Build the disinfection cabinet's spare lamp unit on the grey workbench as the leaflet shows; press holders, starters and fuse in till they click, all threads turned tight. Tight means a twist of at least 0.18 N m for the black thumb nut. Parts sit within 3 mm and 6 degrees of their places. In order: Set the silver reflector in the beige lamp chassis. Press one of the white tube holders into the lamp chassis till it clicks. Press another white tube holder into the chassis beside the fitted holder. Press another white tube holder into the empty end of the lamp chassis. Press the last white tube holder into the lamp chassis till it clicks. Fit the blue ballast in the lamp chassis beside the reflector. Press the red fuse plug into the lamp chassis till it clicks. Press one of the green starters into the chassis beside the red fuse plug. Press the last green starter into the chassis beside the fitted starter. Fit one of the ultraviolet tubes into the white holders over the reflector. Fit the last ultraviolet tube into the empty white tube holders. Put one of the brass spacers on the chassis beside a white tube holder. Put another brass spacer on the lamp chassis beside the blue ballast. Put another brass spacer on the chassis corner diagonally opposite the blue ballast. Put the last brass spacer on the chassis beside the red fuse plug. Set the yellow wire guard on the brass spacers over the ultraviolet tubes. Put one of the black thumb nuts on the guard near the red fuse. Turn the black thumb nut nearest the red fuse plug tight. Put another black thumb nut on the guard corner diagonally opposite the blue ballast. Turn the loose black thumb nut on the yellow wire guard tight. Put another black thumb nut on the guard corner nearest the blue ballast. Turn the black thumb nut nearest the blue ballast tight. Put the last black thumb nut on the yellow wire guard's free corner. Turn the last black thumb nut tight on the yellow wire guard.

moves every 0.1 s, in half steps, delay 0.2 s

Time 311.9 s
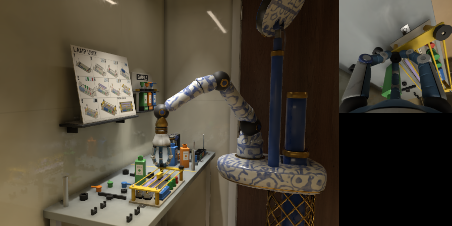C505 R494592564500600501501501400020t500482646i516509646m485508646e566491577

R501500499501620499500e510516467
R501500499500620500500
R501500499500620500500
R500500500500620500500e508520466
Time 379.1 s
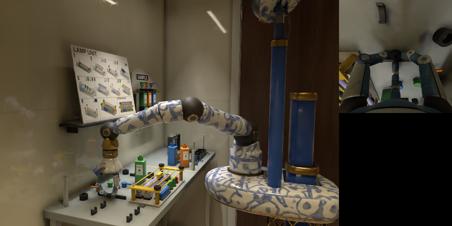C505 R446606506500600501436499577022t500480646i514513646m484509645e525521500

Rt500511495i493485494m503498498
Rt500509496i495487496m499500501
Rt500510496
R500496500i495486495
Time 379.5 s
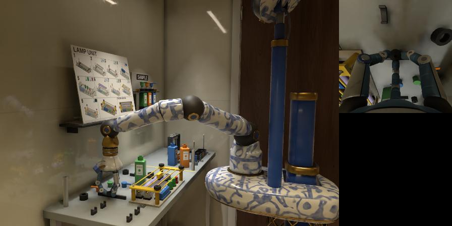C505 R446604506500600501436499577018t500480646i515512646m490506642e525519500

R501482499500492500500
R504468499500482500500e507488499
R508466497500466500500i494488495m502498498
R514472494500450500500
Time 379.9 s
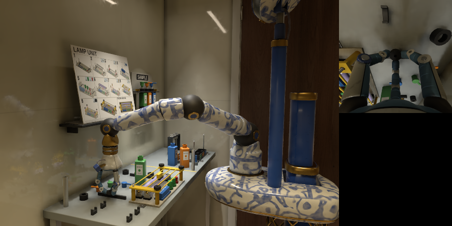C505 R446602506500600501433499574020t500479647i517511646m489507643e525519500

R517480494500436500500t500512495i493487494m503498498
R518480493500428500500i491486493m503498498
R520482491501422499500t500514494i490485492m504497498
R520484491501420499500i489484491m505497497e514474503
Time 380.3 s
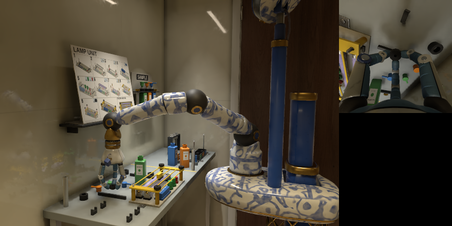C505 R449596505500600501410499543019t500479646i517511646m490506642e528514500

R520484491500420500500i489484492e514474503
R521484490500420500500m504498498e516472507
R521484490500420500500e517472508
R521484493501420499500
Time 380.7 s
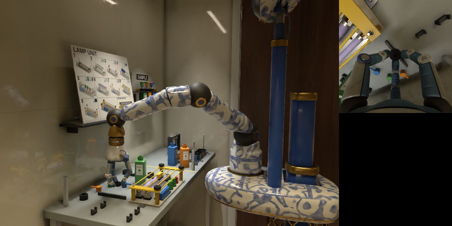C505 R453593503499600501401499487018t500479646i517510646m491505642e532507501

R520484491501422499500
R520484491499422499500
R521486493499420499500m503498499
R520486494500420500500
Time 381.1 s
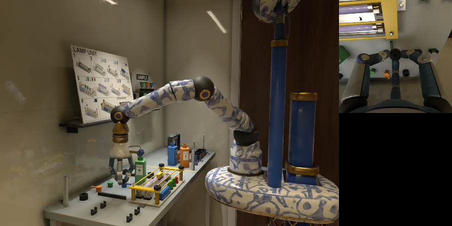C505 R458590501500600501424501435018t500479646i517510646m491505642e535501503

R520484491501420499500e514478511
R520484491501420499500e516480510
R521484490500420500500e514478514
R520484491499422499500t500514493i490483492m503498498e513478518
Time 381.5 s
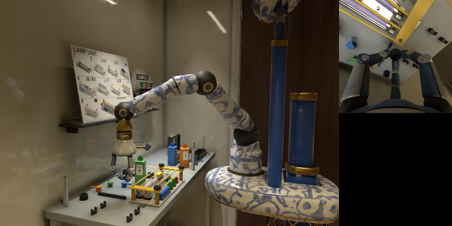C505 R462587499500600501473501404018t500479646i517510646m491505642e538496507

R520486491499422499500e511480517
R518490493500424500500e511484517
R517494494500432500500e510486516
R514502494500444500500e506490511
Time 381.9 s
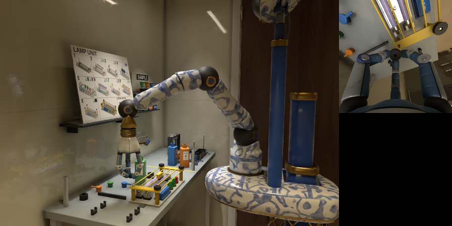C505 R466584497500600501530500405018t500479646i517510646m491505642e540491510

R510516496500462500500
R506526497500478500500m502498499
R504520499499490499500t500512494i491486493m499499500
Rt500510496i493489495m497501502
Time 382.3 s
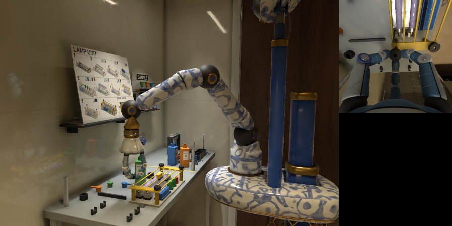C505 R469586496500600501562500421018t500479646i517510646m491505642e542489513

R500500500500500500500m497501501
R500500500t500512495
Rm502499498
R500502500
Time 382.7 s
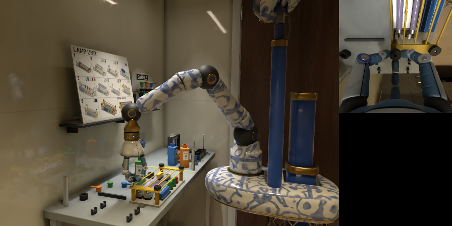C505 R469588496501600500564500423020t500479646i518510646m489506643e541490513

R500506500503500500500
R500508500m501501500
R500508500
R500508500
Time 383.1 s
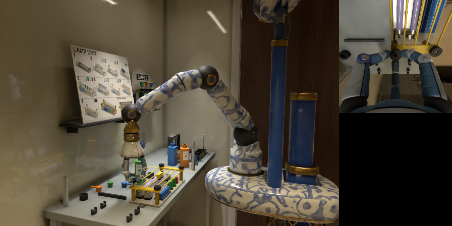C505 R469588496501600502564501423019t500479646i518510646m490505642e541490512

R500510500
Ri491489494m501499499
hold
Rt500510496i491488494m500499500
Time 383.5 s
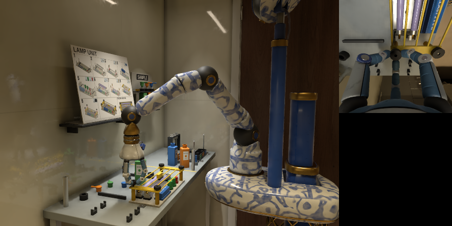C505 R469590496501600502564501423020t500480646i518510647m490506642e540491512

hold
R500500500
R500504500
R500506500
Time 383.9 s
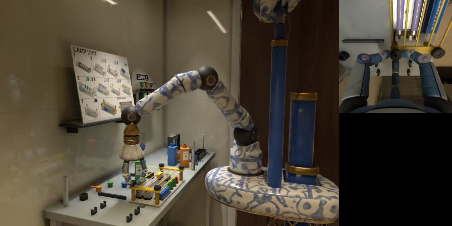C505 R469590496501600502564501423019t500479646i518511646m490506642e540491512

R500506500
Rm502500500
Rt500511495i490487493m503499498
Rt500513494i489486492m505498497
Rt500510496i490490495m504498498
Rt500503499i497496499m501500500
Rt500499500i501500500m499500501
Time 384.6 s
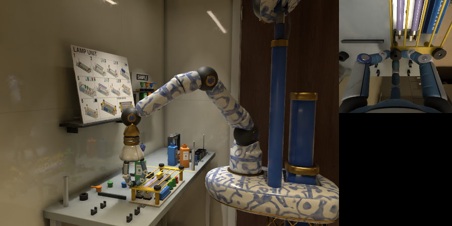C505 R469591496501600502564501423019t500479646i518512647m491506642e540491512

Rt500498500i501500500m498501501
Rt500498500i502500500m497501500
Rt500498500i502500500m497502500
Rt500496500i504501500m496502500
Ri504502500
Rt500498500i502501500m495503501
Rt500499500m494503502
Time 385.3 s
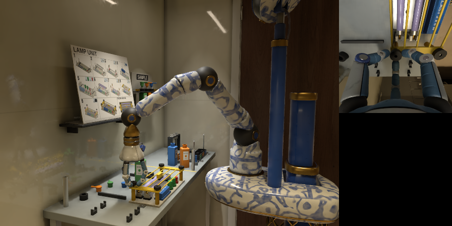C505 R469592496501600502564501423026t500476646i521512647m488508643e539491512

R501498501500498500500m493504503
R503496503499488501500m494503503
R501496504499476501500
R501496507500466500500m497501501
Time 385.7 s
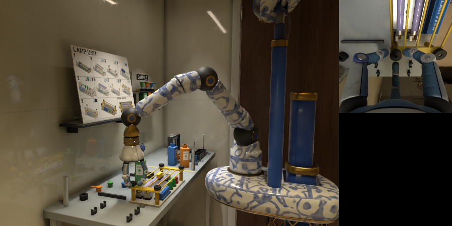C505 R469592496501600502564501423034t500474646i523514647m482511644e540491512

R501498507500464500500
R503498506500468500500
R501498507500474500500
R501500504500484500500
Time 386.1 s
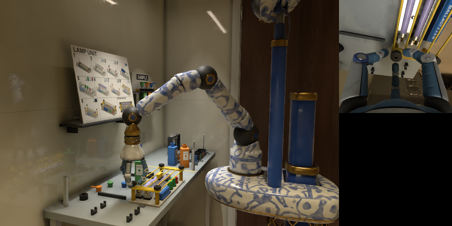C505 R469591497500600501579500439037t500474646i523514647m477513646e540490514

hold
hold
R500500500t500502500i498498500m502499500
R500500500499500499500t500504500i496497500m504498500
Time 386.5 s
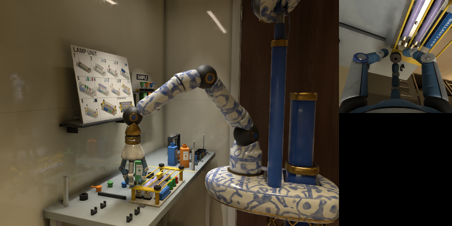C505 R470591498500600501586501449037t500474646i523514647m477513646e539489516

Ri496497500
R500500500499508501500t500504500i495498500m504498500
R500500500500546500500t500504500i495498500m504498500e508502483
R501500499500588500500t500504500i495498500m504498500
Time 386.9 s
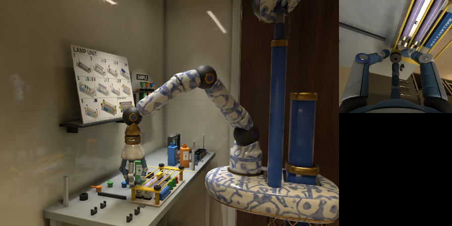C505 R470591498501600501586500449029t500477646i520511647m480511646e539490516

R501500499500610500500t500504500i495497500m504498500
R500500500500614500500t500504500i499500499m504497500
R500500500500614500500t500502499i495498497m503497498e510510467
R500502500501614499500t500507497i488494494m509493495
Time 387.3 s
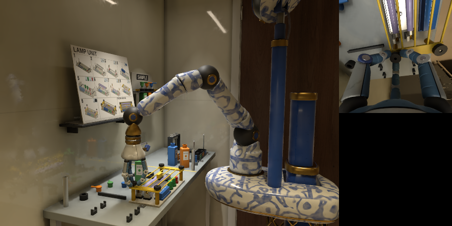C505 R470591498500600500539500408023t500481647i517509648m484511647e541490512

R500502500501616499500t500512494i481490490m515489490
R500500500500614500500t500514493i481490490m517488490e508514469
R501500501500614500500i482490490m516489490
R501500501500614500500m515489491
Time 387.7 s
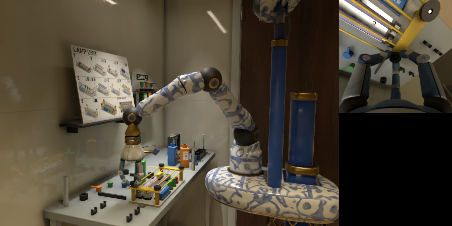C505 R470591498500600501458501409020t500481646i516509646m485510646e543492506

R500500500500614500500i483490491e508516469
R500500500501614499500
R500500500501614499500
R501500501500614500500e507520470
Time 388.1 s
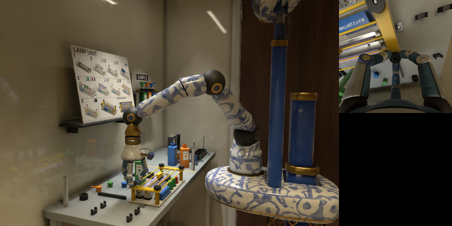C505 R470591498500600501405500469020t500482646i515509646m485510646e545495499

R501500501500614500500
R500502500501614499500
R500502500501616499500e506526472
R500502500501616501500i484489491m515488491
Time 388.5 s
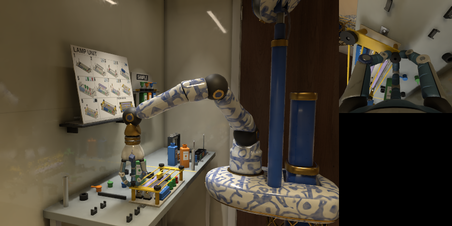C505 R470591498501600501413500549020t500482646i515509646m485510646e546500493

R500502500501614501500
R500502500500614500500e504528473
R500502500501614499500
R500502500501614499500
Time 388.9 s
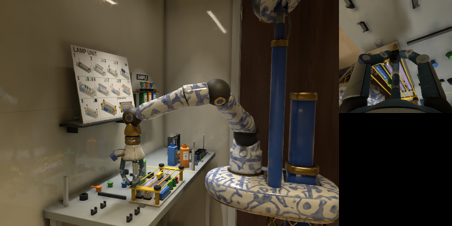C505 R470591498500600501478499598020t500482646i515509646m485510646e547504488

R500502500500614500500e503526480
R500502500500616500500
R500502500501616499500e503530480
R500502500501614499500
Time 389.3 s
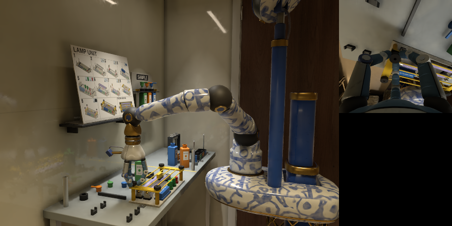C505 R470591498500600501557499582020t500482646i515509646m485510646e548510483

R499502499500614500500
R499502501500608500500e500526486
R499502501500568500500m515487491
R499502501501526499500
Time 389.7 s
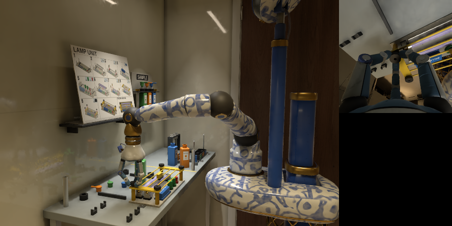C505 R470591498500600500599500513020t500482646i515509646m485510646e548515479

R499502501
hold
Rt500510495i488491493m511490493
R499502501500502500500t500503499i496497498m504496498
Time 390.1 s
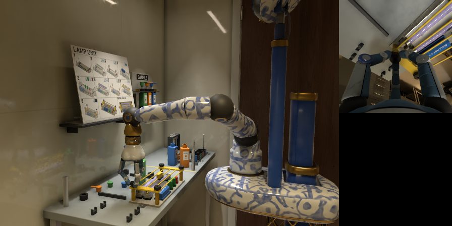C505 R470591498501600501600500492020t500482646i515509646m485509646e548518478

R499502501500504500500t500499500i501500500m499500500
R499502501500494500500t500499500i501501500m499501500
R499502501500474500500t500498500i501501500m498501500
R499502501500438500500t500498500i502501500
R500500500499404501500t500496500i504501500m497501500e499482510
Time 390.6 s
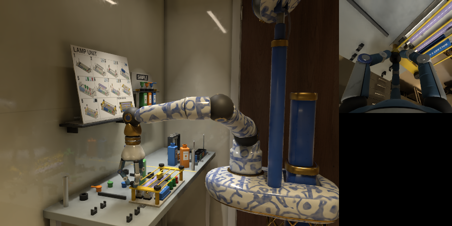C505 R470591498500600501600500492023t500480646i517510647m483511646e548518478

R500500500499388501500t500498500
R500500500500388500500t500498500i504502500m497501500
R500498500500386500500t500499500i502501500e497474517
R500498500499386501500
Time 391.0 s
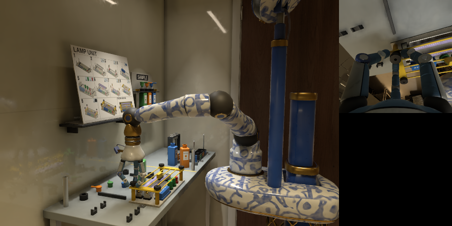C505 R470591498500600501587499549029t500477646i520511647m481512646e548514480

R501498501497386500500t500499500
R501498501500388500500m499500500e496476521
R500498500500386500500
R501500499500388500500
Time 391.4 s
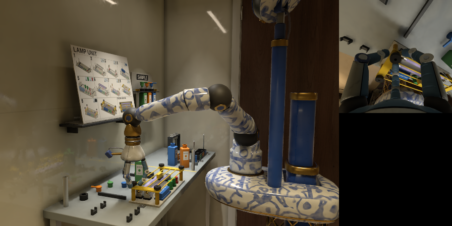C505 R470591498501600501523499597033t500476646i521512647m479512646e547508485

R499500501499386501500e496476521
R500498500499388501500
R500498500500386500500
R500498500500386500500
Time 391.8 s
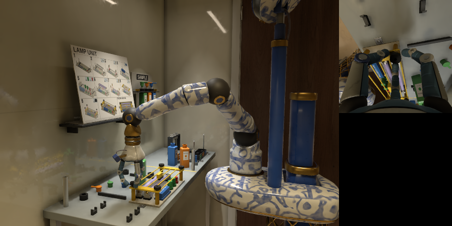C505 R470591498500600501444499583033t500475646i521512647m478512646e547503489

R500498500500388500500e494482525
R500498500500386500500
R500500500500386500500
R500498500499386499500e492482528
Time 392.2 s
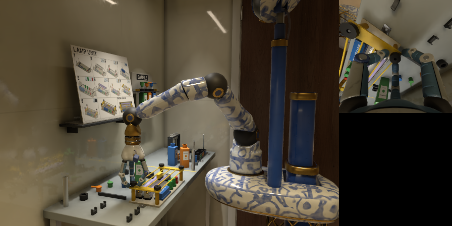C505 R470591498500600501401500515033t500475646i521512647m478512646e546498495

R500498500499386499500
R500500500500388500500
R501500501499388501500e493486527
R501498501499386501500
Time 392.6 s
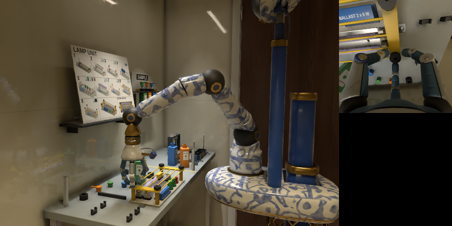C505 R470591498500600501422501437033t500475646i521512647m478512646e544495501

R500498500500386500500
R500498500500388500500
R500500500500388500500e492492525
R500498500500386500500
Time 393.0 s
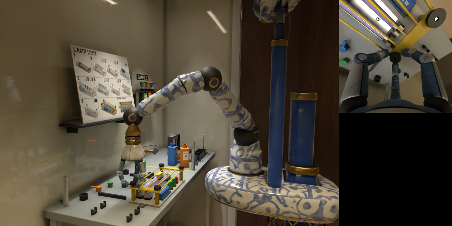C505 R470591498500600501494501400033t500475646i521512647m478512646e542492507

R500500500500386500500
R499500501500396500500
R501498501500434500500
R500498500500474500500
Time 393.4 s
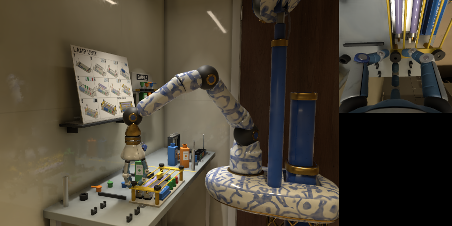C505 R470591498500600501569500428033t500475646i521512647m478512646e540490513

hold
hold
Rt500502500i497498499m502499500
Rt500504500i495497499m504498500
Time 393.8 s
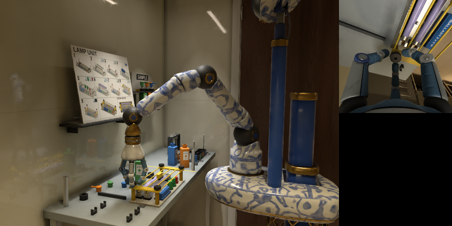C505 R470591498500600501587500451033t500475646i521512647m478512646e539490516

Ri495497500
Rt500504500i496498500m504498500
Rt500504500i501501500m504498500
Rt500504500i501501500m504498500
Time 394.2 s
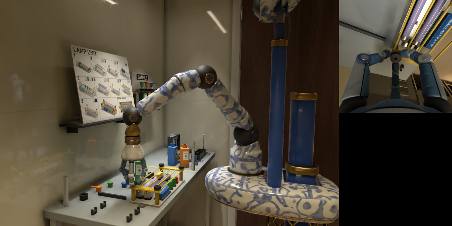C505 R470591498500600501587500451026t500479646i518510647m481511646e539490516

Rt500499500m504498500
Rt500504498i493496497m505497497
Rt500508497i488493495m510494495
R501500501t500507497i490494496m508495495
R501500501500508500500t500508497i489494496m510494495e504500493
R500500500500546500500t500509496i488493495m512493494e508502483
R500500500500588500500
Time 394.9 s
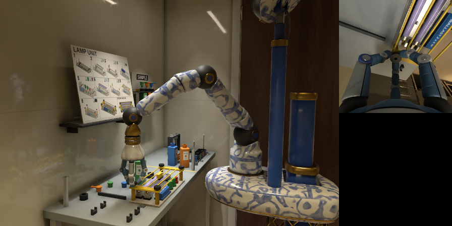C505 R470591498500600501587500451021t500481646i517509646m484509646e539490516

R500500500500610500500t500510495i487494493m512492493
R500500500500614500500t500511495i485493492m514491492e510508470
R500500500500614500500t500513494i483492491m515490491
R500500500500614500500m516489490
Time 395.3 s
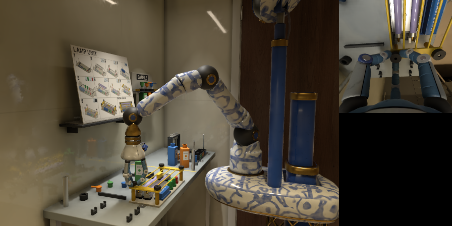C505 R470591498500600501550501414021t500482646i517508646m485509646e541490512

R500500500500614500500e510512467
R500500500500614500500
R500500500501614499500
R500500500501614499500
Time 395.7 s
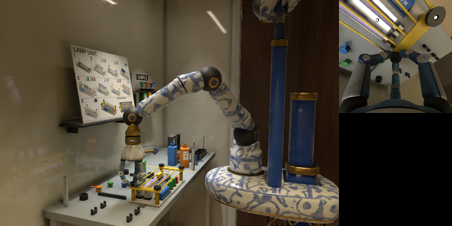C505 R470591498500600501470501405020t500482646i517508646m485509646e543492505

R500502500500614500500e510520467
R500502500500616500500i482494491m515489491
R500502500500614500500
R500502500501614499500
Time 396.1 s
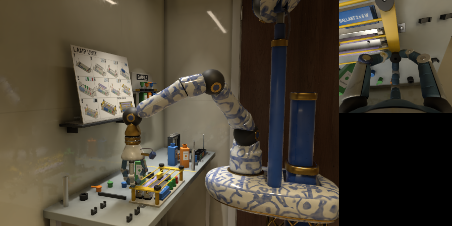C505 R470591498500600501409501458020t500482646i517508646m485509646e544496499

R500502500501614499500e507524467
R500502500500614500500
R500502500501614501500
R499502501501614499500e506526472
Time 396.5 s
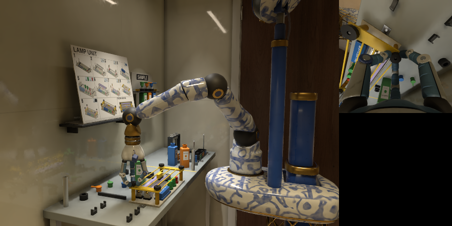C505 R470591498501600501408501539020t500482646i516509646m484508646e546500493

R499502501501614499500
R501502501501614499500
R501502501500616500500i484493492m516489490e504528476
R501502501500614500500
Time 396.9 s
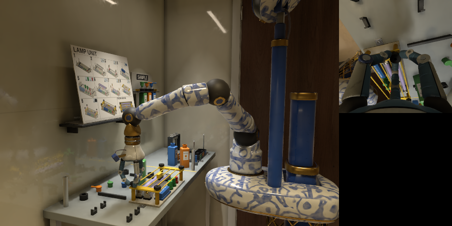C505 R470591498501600501466499594020t500482646i515509646m484508646e547505487

R501502501501614499500
R501502501501614499500e501530479
R500504500501614499500
R500504500501614499500
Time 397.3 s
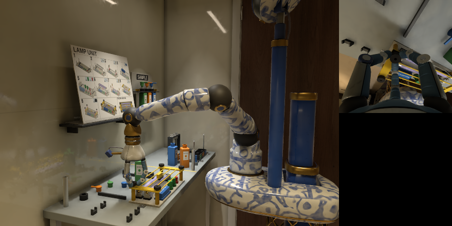C505 R470591498501600500547500588020t500482646i516509646m484508646e547510483

R501502501501616499500e503528483
R501502501501608499500
R500502500501568499500
R500502500500526500500
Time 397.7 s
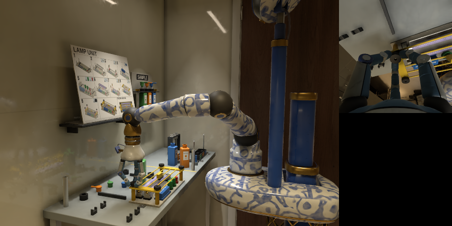C505 R470591498500600500597500524020t500482646i515509646m484508646e548516479

hold
hold
R500502500500502500500t500510495i488494494m512491493
R500502500500504500500t500503498i496498498m504497498
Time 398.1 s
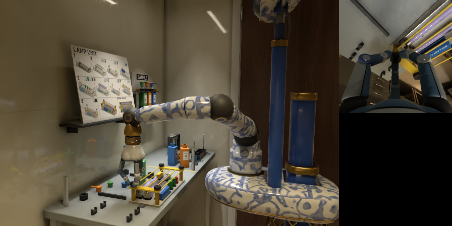C505 R470591498500600500600500493020t500482646i515509646m484508646e548518478

R500502500500492500500t500499500i501500500m499500500
R500502500500472500500t500499500i501501500m499501500
R500502500500436500500t500498500i501501500m498501500e497492506
R500502500500400500500t500498500i502501500m498501500
